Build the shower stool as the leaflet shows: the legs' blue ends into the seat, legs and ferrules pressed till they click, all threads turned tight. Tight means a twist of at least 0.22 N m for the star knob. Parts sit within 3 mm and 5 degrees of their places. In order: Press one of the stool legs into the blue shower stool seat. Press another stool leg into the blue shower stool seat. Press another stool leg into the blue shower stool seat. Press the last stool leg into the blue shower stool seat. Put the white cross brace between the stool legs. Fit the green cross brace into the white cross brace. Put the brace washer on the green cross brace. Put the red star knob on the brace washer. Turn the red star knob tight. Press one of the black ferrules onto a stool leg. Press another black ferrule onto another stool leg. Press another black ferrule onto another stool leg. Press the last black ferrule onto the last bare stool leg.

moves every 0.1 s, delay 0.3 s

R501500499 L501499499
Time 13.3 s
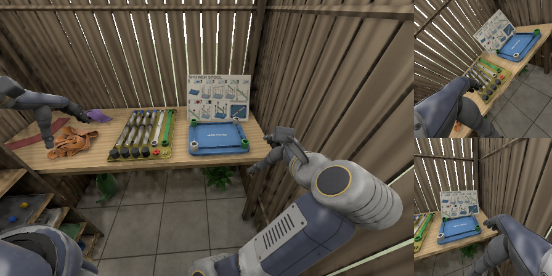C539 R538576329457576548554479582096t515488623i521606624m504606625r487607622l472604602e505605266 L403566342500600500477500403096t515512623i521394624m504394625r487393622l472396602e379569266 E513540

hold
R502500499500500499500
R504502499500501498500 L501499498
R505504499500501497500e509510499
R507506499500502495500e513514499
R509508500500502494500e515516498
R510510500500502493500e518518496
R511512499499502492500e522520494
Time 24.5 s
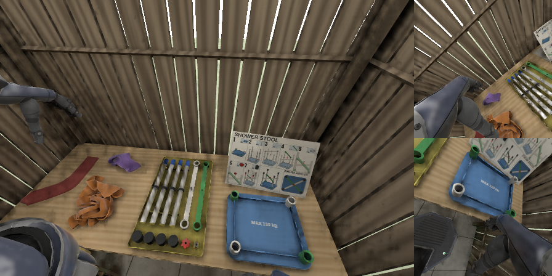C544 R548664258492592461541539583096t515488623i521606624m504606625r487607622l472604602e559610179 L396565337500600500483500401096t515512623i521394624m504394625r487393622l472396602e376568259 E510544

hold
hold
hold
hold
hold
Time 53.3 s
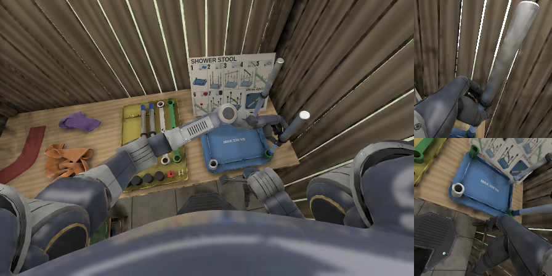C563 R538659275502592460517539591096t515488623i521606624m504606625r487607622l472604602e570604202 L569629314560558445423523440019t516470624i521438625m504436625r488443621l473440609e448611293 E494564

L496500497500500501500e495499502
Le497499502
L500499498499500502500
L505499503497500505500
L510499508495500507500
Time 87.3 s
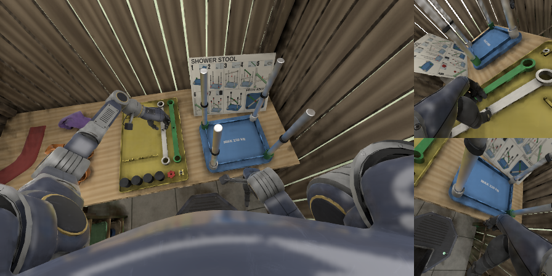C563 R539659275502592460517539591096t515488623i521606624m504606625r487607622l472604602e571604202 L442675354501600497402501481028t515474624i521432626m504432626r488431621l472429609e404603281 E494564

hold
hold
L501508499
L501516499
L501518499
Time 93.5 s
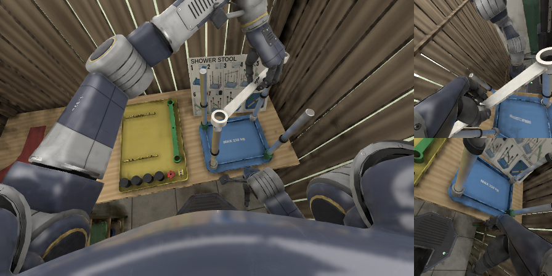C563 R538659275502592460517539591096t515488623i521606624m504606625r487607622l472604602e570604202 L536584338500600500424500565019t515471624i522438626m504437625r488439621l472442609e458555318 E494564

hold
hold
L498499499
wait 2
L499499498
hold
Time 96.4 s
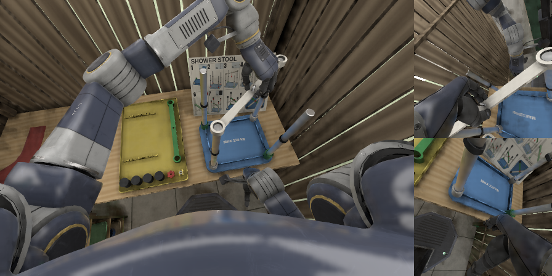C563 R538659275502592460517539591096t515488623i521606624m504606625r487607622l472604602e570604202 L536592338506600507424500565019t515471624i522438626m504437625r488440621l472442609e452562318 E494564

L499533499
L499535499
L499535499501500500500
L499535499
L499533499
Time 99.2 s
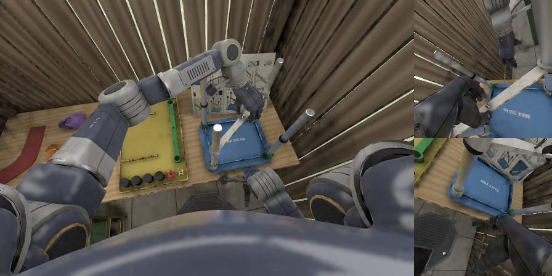C563 R538659275502592460517539591096t515488623i521606624m504606625r487607622l472604602e570604202 L535624338505600507423499564029t515476625i521431625m504431625r488431622l472429609e450578315 E494564

L466487493497482501500
L466488493497482501500
L467488494497482501500
L466489495498482501500e461500486
L463492495498482501500e461500483
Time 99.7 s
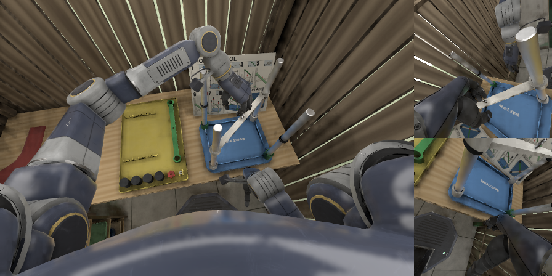C563 R538659275502592460517539591096t515488623i521606624m504606625r487607622l472604602e571604202 L522613336503600505410500543029t515476625i521431625m504431625r488431622l472429609e432577314 E494564

L458498496498483501500e460504478
L453505497498484500500e460509472
L450511498498486500500
L450515500499488501500
L453519502500489501500
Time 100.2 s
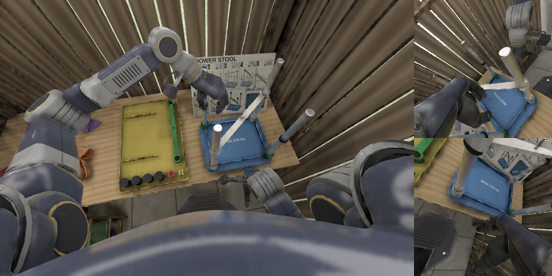C563 R538659275502592460517539591096t515488623i521606624m504606625r487607622l472604602e570604202 L502609334500600501401500510029t515476625i521431625m504431625r488431622l472429609e410578305 E494564

L456524504500491500500e478514465
L461530507500493500500t500499500e485513470
L468536511500494501500
L476541515500496501500
L483544518
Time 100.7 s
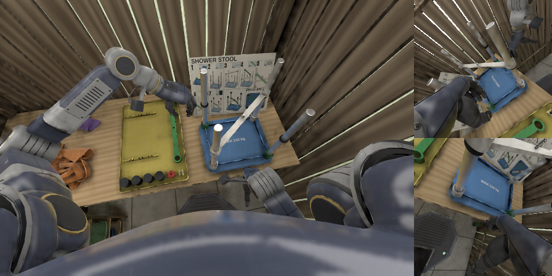C563 R539659275502592460517539591096t515488623i521606624m504606625r487607622l472604602e571604202 L476618335501600500401501487029t515476625i521431625m504431625r488431622l472429609e394587286 E494564

L488546519e509513500
L490546519e511511503
L490545519e513512505
L490545518e515511507
L490544518e516510509
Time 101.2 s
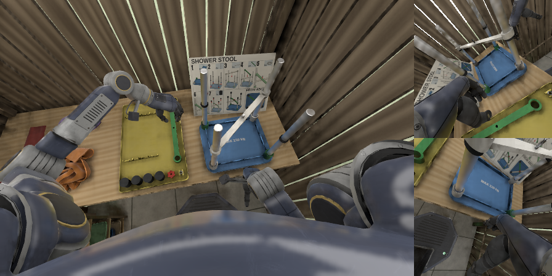C563 R539659275502592460517539591096t515488623i521606624m504606625r487607622l472604602e571604202 L463641344500600500402500481028t515475625i521431625m504431625r488431622l472429609e395595279 E494564

L491541517e517508511
L492534514e516506510
L494525510e513504508
L497515506e509502506
L499506502
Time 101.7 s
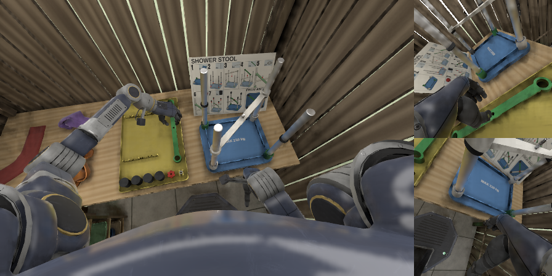C563 R539658275502592460517539591096t515488623i521606624m504606625r487607622l472604602e571604202 L457666354500600499402500481028t515475625i521431625m504431625r488431622l472429609e403600283 E494564

hold
hold
hold
L500499499
hold
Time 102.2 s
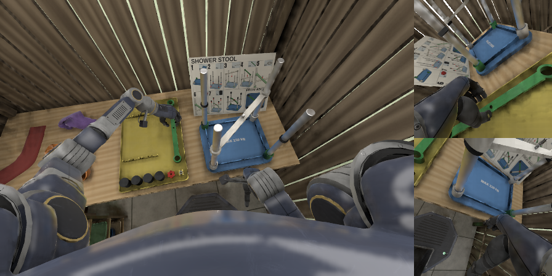C563 R539659275502592460517539591096t515488623i521606624m504606625r487607622l472604602e571604202 L456674358500600500402500481028t515475625i521431625m504431625r488431622l472429609e407602286 E494564

L501499500
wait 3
L500508499
L501516499
L501518499
L501516499
L500513499
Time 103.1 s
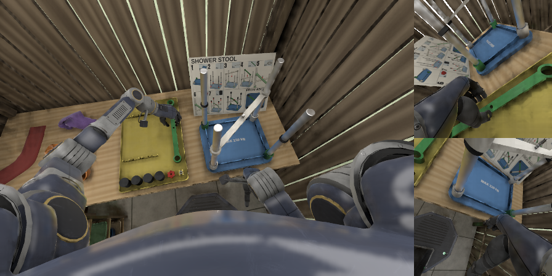C563 R539659275502592460517539591096t515488623i521606624m504606625r487607622l472604602e571604202 L456675358500600500402500481028t515475625i521431625m504431625r488431622l472429609e408602286 E494564

L500509499
L500504499
hold
hold
Lt500494500i500505500m500505500r500505500l501506500
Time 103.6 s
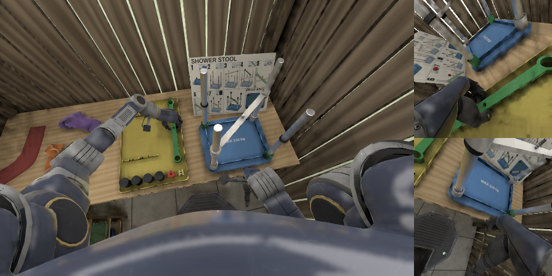C563 R539659275502592460517539591096t515488623i521606624m504606625r487607622l472604602e571604202 L456683358500600500402500481028t515475625i521431625m504431625r488431622l472429609e412604287 E494564

hold
Lt500494500i500505500r500505500
Lt500498500i500501500m500501500r500506500l500505500
Lt501493498i500503499m500501499r500501500
Lt501487496i500506498m500503499r500502499
Lt501484495i499507498m500504499r500503499
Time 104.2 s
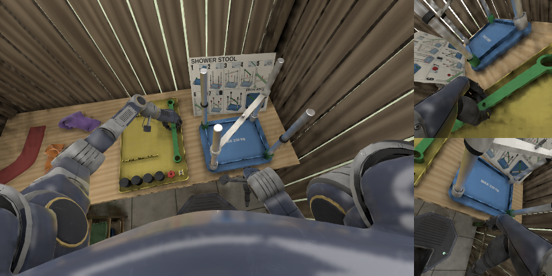C563 R539659275502592460517539591096t515488623i521606624m504606625r487607622l472604602e571604202 L456683358500600500402500481022t515471625i521435626m504435625r488435622l473434610e412605287 E494564

Lr500503499
Li499508498l500501500
Li500508498
hold
hold
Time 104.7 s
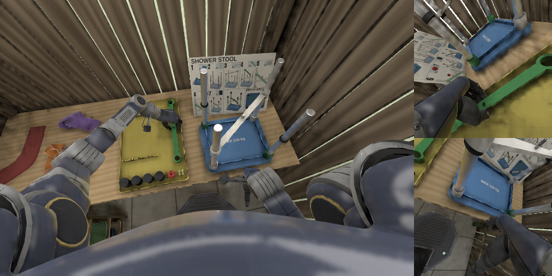C563 R539659275502592460517539591096t515488623i521606624m504606625r487607622l472604602e571604202 L456683358500600500402500481020t515470624i521435625m504435625r487435622l473438610e412605287 E494564

L500489499
L501477499500499500500
L502468500e485491496
L504462499500498500500e483488498
L505455500500497500500e483487498
L506450499500496500500e484486499
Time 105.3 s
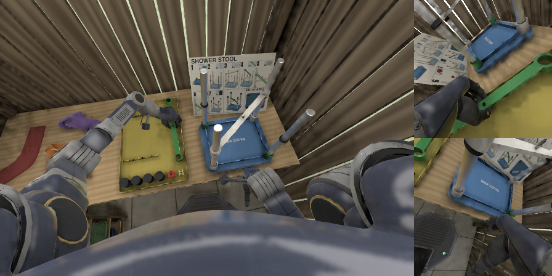C563 R539659275502592460517539591096t515488623i521606624m504606625r487607622l472604602e571604202 L456677358500600500402500481019t516470624i521435626m504435625r487436622l473439610e410604286 E494564

L507448499500496500500e485484501
L507448500500496500500e487482504
L507448500499496499500e489481506
L507448500500496499500e491480507
L508449499500496500500e492479508
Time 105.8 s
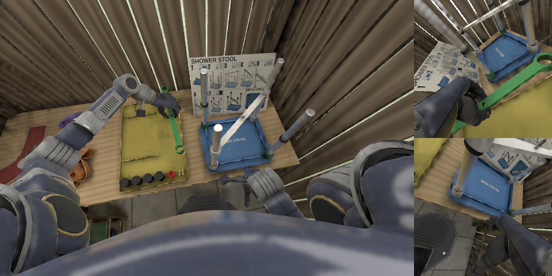C563 R539659275502592460517539591096t515488623i521606624m504606625r487607622l472604602e571604202 L459652358499600501403500475019t516470624i521435626m504435625r487436622l473439610e401596285 E494564

L508448499500496500500e493478509
L507448499500496500500e495477511
L507448500500496500500e497475512
L508448500500497500500e498474512
L508448499500497500500t499486496m501505498e500474512
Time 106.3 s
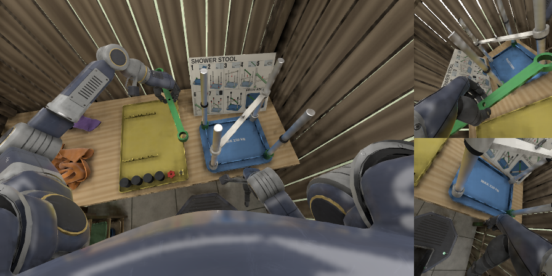C563 R539659275502592460517539591096t515488623i521606624m504606625r487607622l472604602e571604202 L463623358500600500406500467019t516470624i521435626m504435625r487436622l473439610e395585289 E494564

L507449499499496500500e501472512
L508449499499495500500e502469512
L514451497500494500500e505471512
L522455494500493500500e507471512
L534467490500490500500
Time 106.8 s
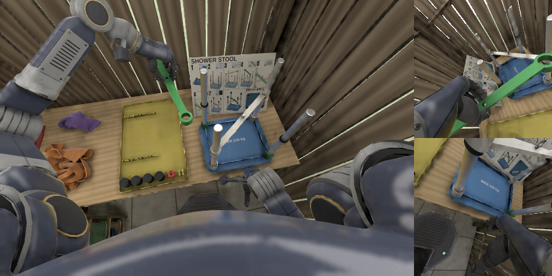C563 R539659275502592460517539591096t515488623i521606624m504606625r487607622l472604602e571604202 L467595358500600500408500460019t515470624i521435626m504436625r487436622l473439610e394571295 E494564

L543478487500487500500
L548489484500486500500
L549496483501486500500e521482516
L549498483500486500500e526479517
L549498483500486499500e532480518
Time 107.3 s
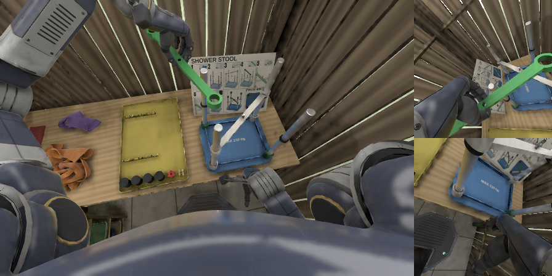C563 R539658275502592460517539591096t515488623i521606624m504606625r487607622l472604602e571604202 L483577354500600500417499444019t515470624i521435626m504436625r487436622l473439610e399556302 E494564

L549498482500486499500e538481518
L549497482500486500500e543480517
L549498482500486500500e548481515
L548499483501486499500e551485512
L544503487501488499500e547490508
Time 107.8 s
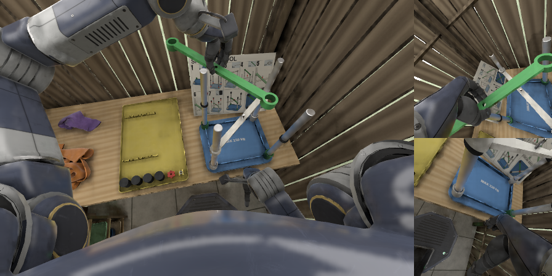C563 R539659275502592460517539591096t515488623i521606624m504606625r487607622l472604602e571604202 L510577345500600500435499424019t515470624i521435626m504436625r487436622l473439610e415546311 E494564

L537508491500492500500e541495505
L526511496500496500500
L516511499500498500500
L507508499
hold
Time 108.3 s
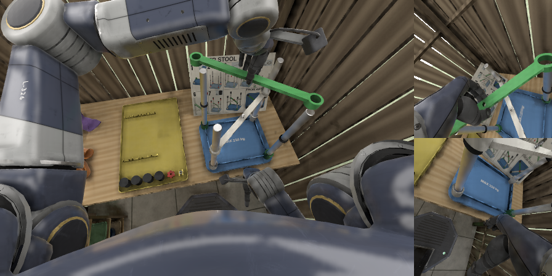C563 R538659275502592460517539591096t515488623i521606624m504606625r487607622l472604602e570604202 L533579339499600500451500413019t515470624i521435626m504436625r487436622l473439610e440539317 E494564

hold
hold
hold
hold
Lt499486496r501503499
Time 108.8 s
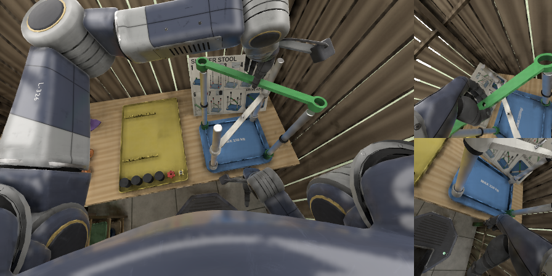C563 R538659275502592460517539591096t515488623i521606624m504606625r487607622l472604602e570604202 L537582339499600500452499412019t515470624i521435626m504436625r487436622l473439610e445540317 E494564

hold
L498499498
hold
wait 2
L499505499501502499500
L499509498501504498500
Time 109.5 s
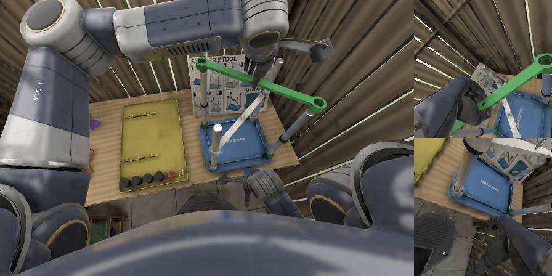C563 R538659275502592460517539591096t515488623i521606624m504606625r487607622l472604602e570604202 L536582339499600500452499412019t515470624i521435626m504436625r488436622l473439610e445540317 E494564

L498507498501503498500
hold
hold
hold
L500503499
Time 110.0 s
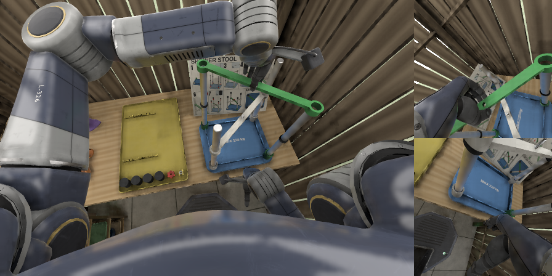C563 R538659275502592460517539591096t515488623i521606624m504606625r487607622l472604602e570604202 L536585338502600501449502414019t515470624i521435626m504436625r488436622l473439610e443543318 E494564

L500506499
L500507499
L500506499
hold
hold
hold
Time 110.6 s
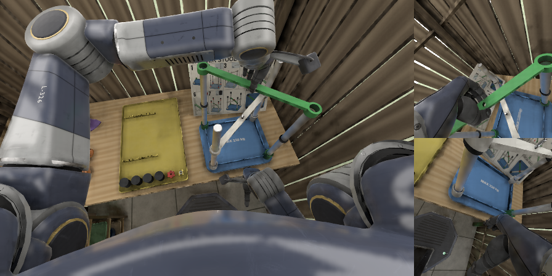C563 R538659275502592460517539591096t515488623i521606624m504606625r487607622l472604602e570604202 L536587339502600501449502414019t515470624i521435626m504436625r488436622l473439610e443544318 E494564

L499505498
L499510498e499502500
L499514499
L499516499
L499524498
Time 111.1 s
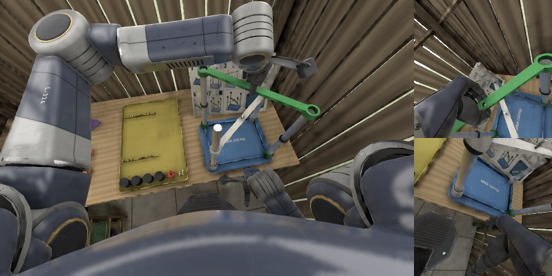C563 R538659275502592460517539591096t515488623i521606624m504606625r487607622l472604602e570604202 L536590338502600501449502414019t515470624i521435626m504436625r488436622l473439610e443545318 E494564

L499533498e500514501
L499537499
L499537499
L499536499
L499533499e501517499
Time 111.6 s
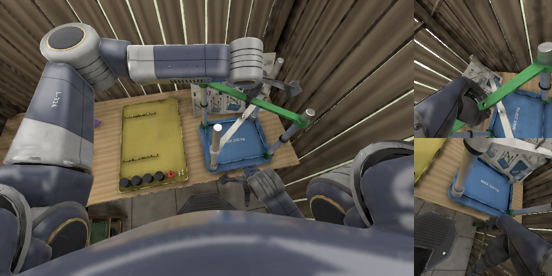C563 R538659275502592460517539591096t515488623i521606624m504606625r487607622l472604602e570604202 L536603338501600501449501414019t515470624i521435626m504436625r488436622l473439610e442550319 E494564

Re500500501 L499525498e502511499
L500517498e502507500
L500512498
L499509499
L499509499
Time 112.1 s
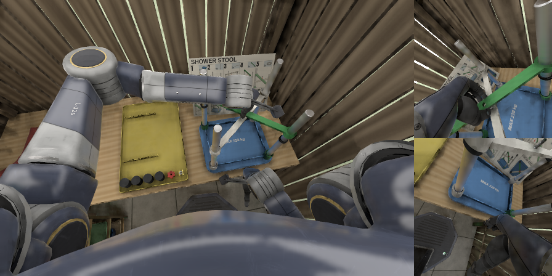C563 R538659275502592460517539591096t515488623i521606624m504606625r487607622l472604602e570604202 L536621338502600501449501414019t515470624i521435626m504436625r488436622l473439610e443560318 E494564

L499510499
L499510499
L499509499
L499505499
hold
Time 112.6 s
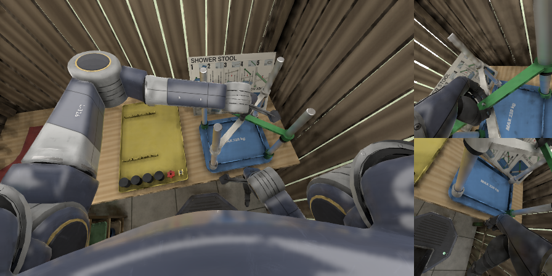C563 R538658275502592460517539591096t515488623i521606624m504606625r487607622l472604602e570604202 L536626338502600501449502414019t515470624i521435626m504436625r488436622l473439610e443562318 E494564

L499503499
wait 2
L499502499
L499501499t499490497i500506498m500503499r500502499
Lt500497499i500502499m500501499r500501500
Lt500501500i500499500m500499500r500499500l500499500
Lt500502500i500498500m500498500r500498500l500497500
Lt500503500i500497500m500497500r500496500l500496500
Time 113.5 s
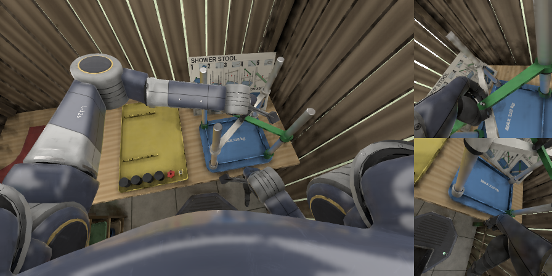C563 R538658275502592460517539591096t515488623i521606624m504606625r487607622l472604602e570605203 L536627339502600501449501414020t515470624i521436625m504436625r488436621l473439610e443564318 E494564

Lt500504500i500496500m500496500r500496500l500496500
Lt500505500m500497500l500497500
Li500499500m500499500
L499499498t500505501
L499492498m500501500
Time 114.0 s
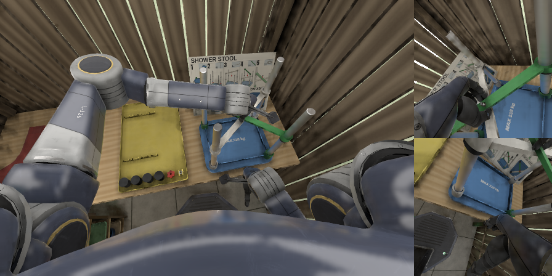C563 R538658275502592460517539591096t515488623i521606624m504606625r487607622l472604602e570604202 L536627339502600501449502414027t515473624i521430625m504431625r488431622l472434610e443564318 E494564

L499483499
L499477499t499500500l500494500e499486501
L499477499t500499500l500495500e499485501
L499481499t500498500e499487501
L499486498e500494500
Re499500500 L500491499e500496500
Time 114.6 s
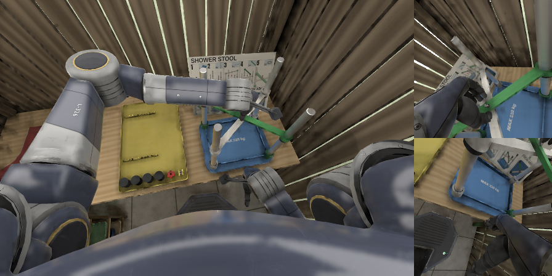C563 R538658275502592460517539591096t515488623i521606624m504606625r487607622l472604602e570604202 L536622338502600501449502414031t515477625i521431625m504431625r488431622l472432610e443561318 E494564

L500497499
hold
hold
hold
Lt500504500i499495501m500503498r500501499
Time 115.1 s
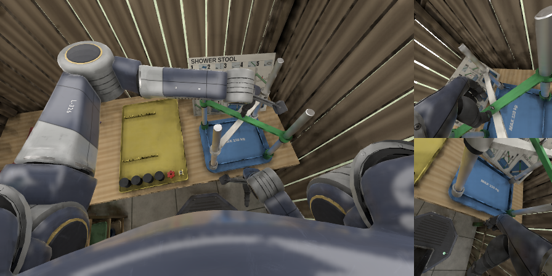C563 R538659275502592460517539591096t515488623i521606624m504606625r487607622l472604602e570604202 L536616338502600501449502414029t515475625i521431625m504432625r488431622l472429610e443558319 E494564

Lt500515501i498483502m500516486r500512493l501506498
Lt500527500i496471500m501524469r501526476l505523488
Lt500531498i495471497m502519458r502528456l507532469
Lt500523497i496481496m501507468r501516458l505523459
Lr500503473l501508466
Lm500501494r501499491l500501483
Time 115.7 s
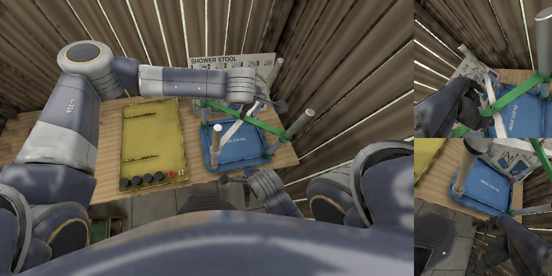C563 R538659275502592460517539591096t515488623i521606624m504606625r487607622l472604602e570604202 L536616338502600501449502414050t515495626i518408627m505453602r489452605l476445602e443558319 E494564

Lm501501496l501500496
Lr501500498l501500498
Lm500500498
Lr500500498l500500498
Lr500500498l500500498
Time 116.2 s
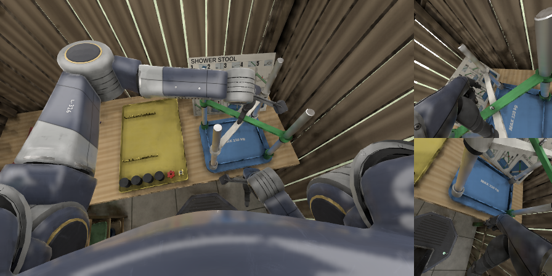C563 R538659275502592460517539591096t515488623i521606624m504606625r487607622l472604602e570604202 L536616338502600501449502414071t515512623i515395624m506456576r490461570l479462563e443558319 E494564

hold
hold
Lr500499499
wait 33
L485495497500504500500t500496501i500504501
L470491494500510500500t500485502i500516501
L458488493500514500500t500484499i500518497e450491492
Re500501501 L452486491500516501500t500487496i500515492
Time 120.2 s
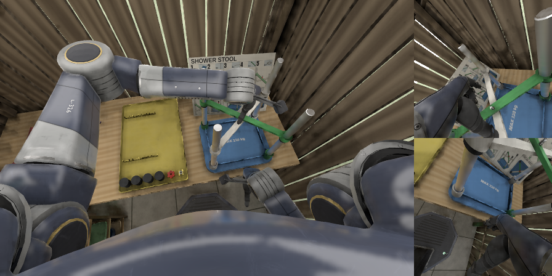C563 R538659275502592460517539591096t515488623i521606624m504606625r487607622l472604602e570604202 L536616338502600501448502415071t515512623i515395624m506456574r490460566l479461560e443558319 E494564

L450487490500517501500t500490490i501513483
L452489490499518501500t501489484i501510486
L454496490499519501500t501489487i501510492
L456501490500519500500t501488491i501510498
L458508489500518500500t501490497i501510500
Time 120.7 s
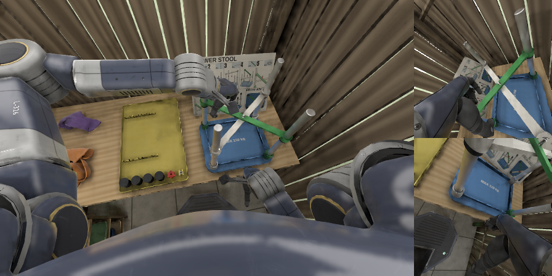C563 R539659275502592460517539591096t515488623i521606624m504606625r487607622l472604602e571604202 L512609334501600501427501432037t515491618i516421612m506456574r490460566l479461560e417553313 E494564

L461513489499518501500t501489499i500505500e466513469
L463517488499518501500t500498500i500501500e472514470
L465519488500518500500t500502499i501502499m500500499r500500499l500500499e478518471
L468521487500519500500t500501500i500502500m501500500r499500500e483523473
L472523486500519500500t500497500m500500501e487521476
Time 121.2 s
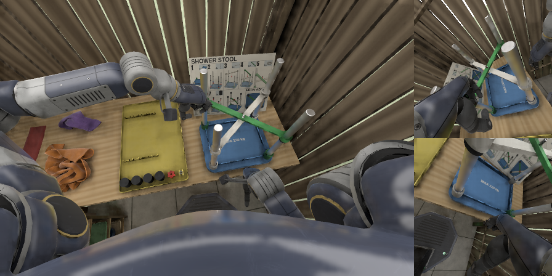C563 R539659275502592460517539591096t515488623i521606624m504606625r487607622l472604602e571605202 L489613329500600500408500461014t517474606i517433608m506456574r490460566l479461560e393558296 E494564

L477526485500519500500m500500501r500500501
L482528484500518501500t500499500i500502500
L487531483500518501500t501497499i501505499m500500498r500500499l500500499
L491533482500519501500t501500500i500501500m500500499r500500499l501500500
L496535481500519500500t501499500i500499500m500500501r500499500l500500501e504516498
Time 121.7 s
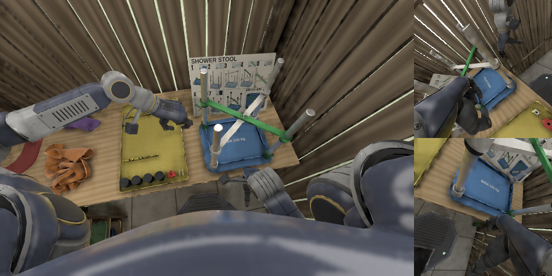C563 R539659275502592460517539591096t515488623i521606624m504606625r487607622l472604602e571604202 L474626322501600500400501495012t517473606i517435608m506457574r490460566l479461559e384569282 E494564

L499537480500518500500m500500501r500500501e506515501
L500537480501518501500t500499500e508516502
L500537480501518501500e509516503
L500537480500518500500e510516504
L500538480500518500500e511516505
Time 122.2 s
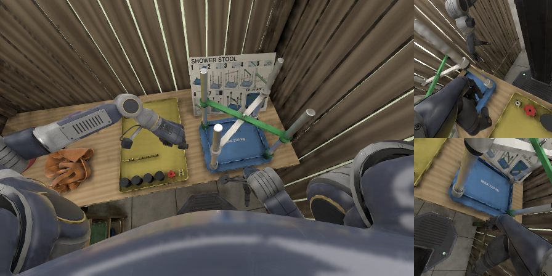C563 R539659275502592460517539591096t515488623i521606624m504606625r487607622l472604602e571604202 L470645312501600500404501529010t518471606i518435608m506457574r490460566l478461560e385579279 E494564

L501539480500517500500e513516505
L501541482500516500500e514517505
L500540487500512500500e514518503
L500537491500507500500e513517501
L500530495
